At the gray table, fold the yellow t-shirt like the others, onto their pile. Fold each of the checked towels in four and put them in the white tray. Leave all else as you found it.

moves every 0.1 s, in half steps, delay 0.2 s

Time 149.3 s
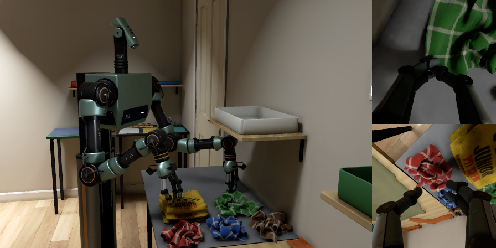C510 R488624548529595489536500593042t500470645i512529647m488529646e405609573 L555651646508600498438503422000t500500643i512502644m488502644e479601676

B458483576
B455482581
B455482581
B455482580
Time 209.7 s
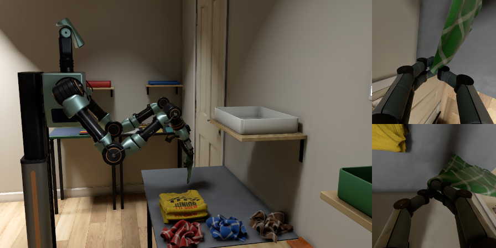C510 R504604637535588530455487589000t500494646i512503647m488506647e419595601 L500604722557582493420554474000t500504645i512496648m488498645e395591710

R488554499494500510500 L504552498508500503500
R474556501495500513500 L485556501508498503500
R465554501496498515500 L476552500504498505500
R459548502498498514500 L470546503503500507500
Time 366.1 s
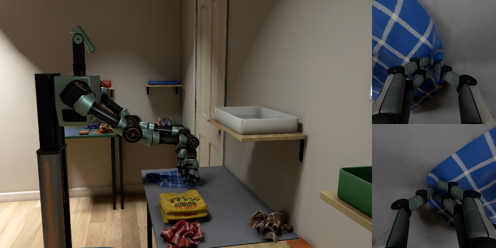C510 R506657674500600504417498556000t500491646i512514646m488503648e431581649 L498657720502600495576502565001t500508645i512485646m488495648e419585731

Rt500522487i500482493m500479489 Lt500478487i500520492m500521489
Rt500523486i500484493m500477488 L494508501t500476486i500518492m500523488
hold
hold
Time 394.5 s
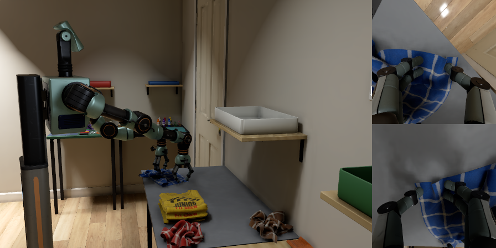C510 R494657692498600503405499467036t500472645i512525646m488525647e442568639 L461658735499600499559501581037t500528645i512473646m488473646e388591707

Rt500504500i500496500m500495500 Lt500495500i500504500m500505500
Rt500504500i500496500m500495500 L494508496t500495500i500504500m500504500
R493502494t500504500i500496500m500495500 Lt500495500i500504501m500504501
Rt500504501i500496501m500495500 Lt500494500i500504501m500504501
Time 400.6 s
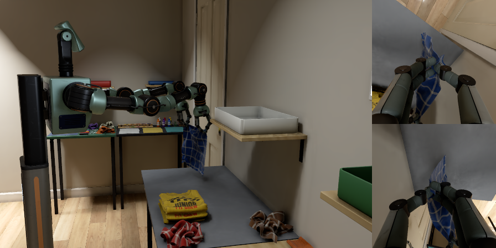C510 R523589695515598515404518477000t500490644i512501645m488501647e452547638 L498589741521598504572482567000t500508646i512496646m488495647e410543715

R491498495 L490498498
L490500498
hold
hold
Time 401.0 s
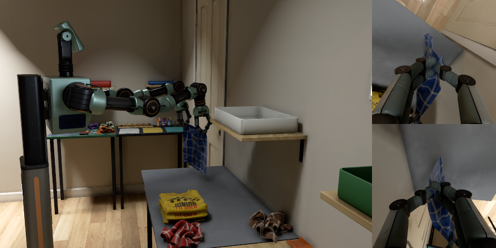C510 R523589694515598515404518477000t500490644i512501645m488501647e452548638 L498589741521598504572482567000t500508646i512496646m488495647e410544715

hold
hold
hold
hold
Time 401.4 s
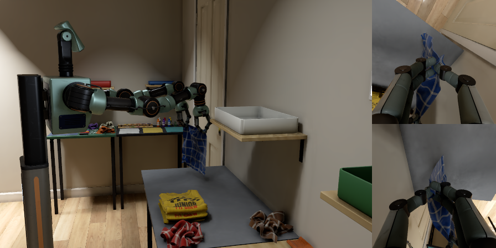C510 R523589694515598515404518477000t500490644i512501645m488501647e452548638 L498589741521598504572482567000t500508646i512496646m488495647e410545715

hold
hold
hold
hold
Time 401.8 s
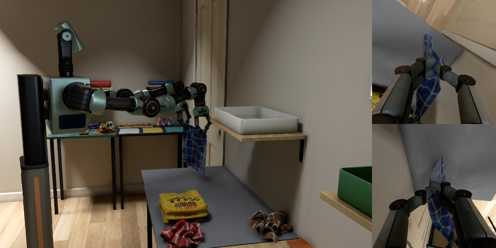C510 R523589694515598515404518477000t500490644i512501645m488501647e452548638 L498589741521598504572482567000t500508646i512496646m488495647e410545715

hold
hold
hold
hold
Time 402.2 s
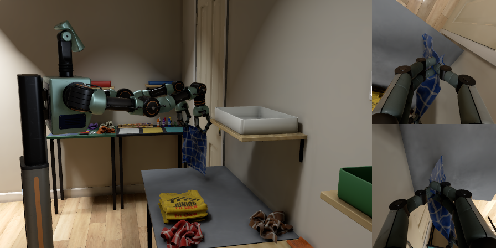C510 R523589694515598515404518477000t500490644i512501645m488501647e452548638 L498589741521598504572482567000t500508646i512496646m488495647e410545715

hold
hold
hold
R496500497 L495500498
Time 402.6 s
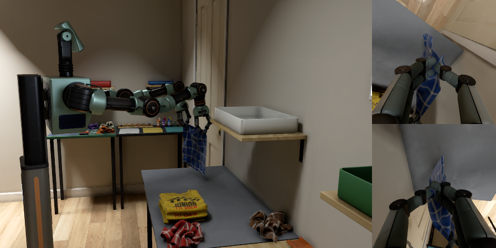C510 R523589694515598515404518477000t500490644i512501645m488501647e452548638 L498589741521598504572482567000t500508646i512496646m488495647e410545715

R505516502505500497500 L501512502501500493500
R512532506508498494500 L507526506501500488500
R504542500 L501540502
R491540495502500499500 L491540495500500500500
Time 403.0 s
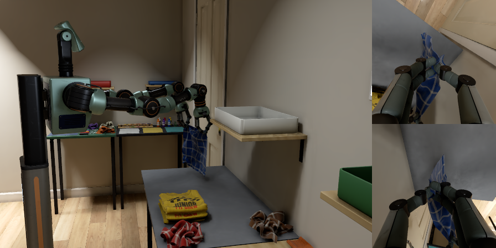C510 R524591695516597517405520478000t500490644i512501645m488501647e452548637 L499591742524597504572480567000t500508646i512496646m488495647e410546715

R475534485495500504500 L474534488498500505500
R462526480493500508500 L464524480496500511500
R458520478492500511500 L458522476495500513500
R456520477494500510500 L458522476494500512500
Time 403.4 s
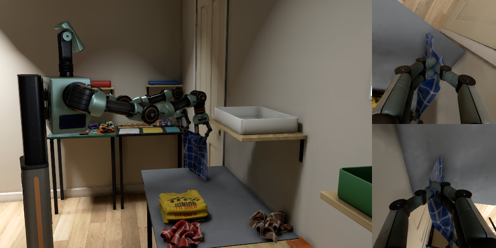C510 R522599694515597517405519477000t500490644i512501645m488501647e450556637 L497599741523597503572481567000t500508646i512496646m488495647e408554715

R460522477494500510500 L458524478495500509500
R461528479496500511500 L461526479495502509500
R462528480496500511500 L461528479495502509500
R461528479495500509500 L462528480494500507500
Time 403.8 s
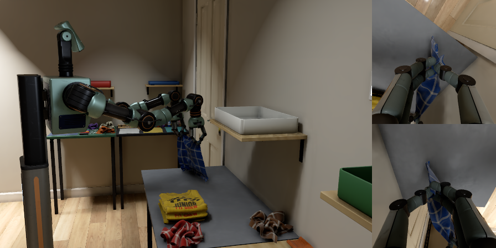C510 R514604689508599512403511476000t500490644i512501645m488501647e447564636 L488604736515599500573489567000t500508646i512496646m488495647e406563712

R461528479497498508500 L462528480494500505500
R464528480500498509500 L462528480494500505500
R464528480500500509500 L464530480494500505500
R463530478502500508500 L464530480494500505500
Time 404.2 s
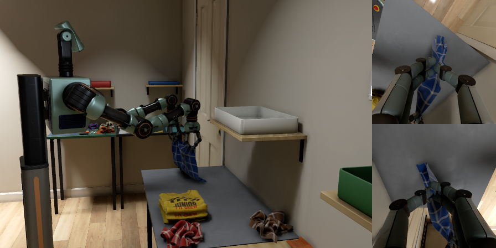C510 R506611686502599511403504475000t500490644i512501645m488501647e443573635 L481610732511599496574495567000t500508646i512496646m488495647e402572709

R464530480503500507500 L465530481493502503500
R466530479503500507500 L463530482492502502500
R466528480505500506500 L463530482491500500500
R465530481505500506500 L463530482490500498500
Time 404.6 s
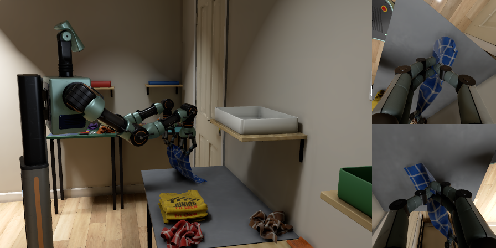C510 R499617682496599512403499475000t500490644i512501645m488501647e438581632 L474617728508599491574500567000t500508646i512496646m488495647e398580706

R464530480505500506500 L465530481492500497500
R466530479505498506500 L465530481492500497500
R466532479507498506500 L464530480492500497500
R466532479506500504500 L465530481493500499500
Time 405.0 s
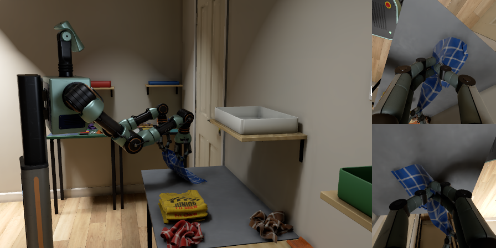C510 R492624678492598516403496475000t500490644i512501645m488501647e433589628 L466624725509598485574504567000t500508646i512496646m488495647e392588704

R464532480506500504500 L465532481492500497500
R466530480506500504500 L465532481492500497500
R467530482506500504500 L465532483494500496500
R473530484504500505500 L471530485
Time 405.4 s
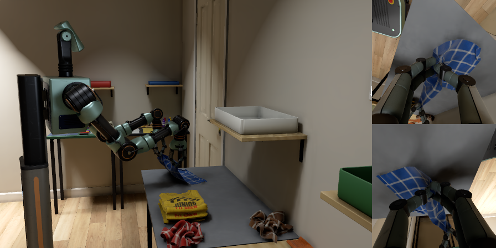C510 R485631674489597521404494474000t500490644i512501645m488501647e426596623 L459631721511597479574506567000t500508646i512496646m488495647e384596701

R494522496498500501500 L495522498503500501500
R521510512490500494500 L523508511509500505500
R538502524487500491500 L541502521512500507500
R538500524486500493500 L541500521514500507500
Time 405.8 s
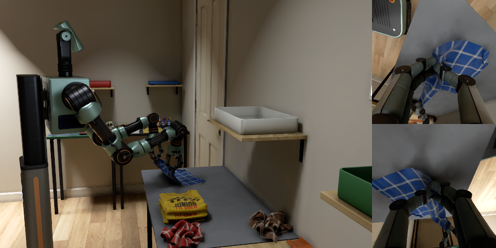C510 R482636672488597521404493474000t500490644i512501645m488501647e422600620 L456636719512597479574506567000t500508646i512496646m488495647e379600699

R523498516491500495500 L526498512511500504500
R506496504
hold
hold
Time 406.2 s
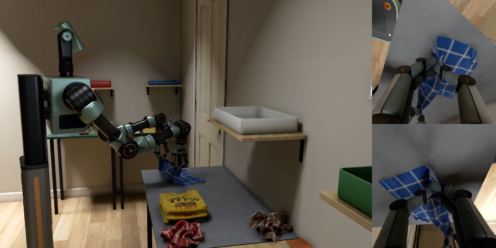C510 R488637676491599514403495475000t500490644i512501645m488501647e427595625 L463637723507599486574504567000t500508646i512496646m488495647e386594700

hold
hold
R501498502 L501498502
R502498504 L503498501
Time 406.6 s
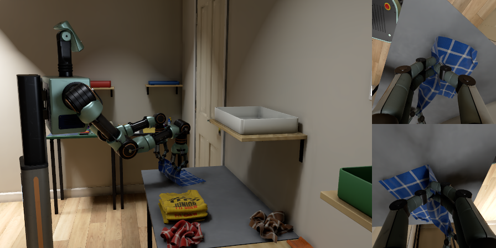C510 R488637676492599514403495475000t500490644i512501645m488501647e427595625 L463637723508599486574504567000t500508646i512496646m488495647e386594700

R501498502 L503498501
hold
hold
hold
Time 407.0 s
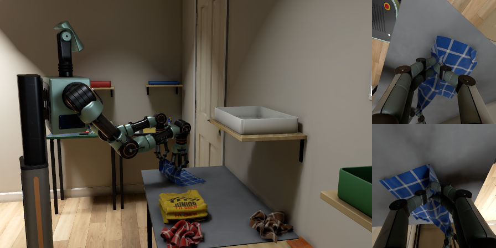C510 R489637676492599514403495475000t500490644i512501645m488501647e428594626 L464637723508599486574504567000t500508646i512496646m488495647e387594701

L497498499
B505500500
B517500500
B531500500
R506504504 B540500500
B538500501
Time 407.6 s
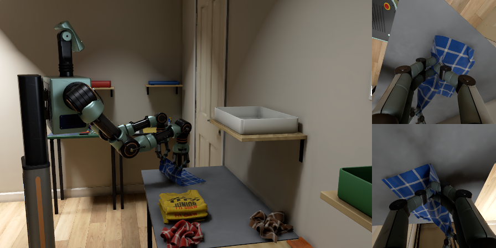C510 R491636678492599514403496475000t500490644i512501645m488501647e430594627 L466636724508599487574503567000t500508646i512496646m488495647e389594702

B529500501
hold
R486488493501500497500
hold
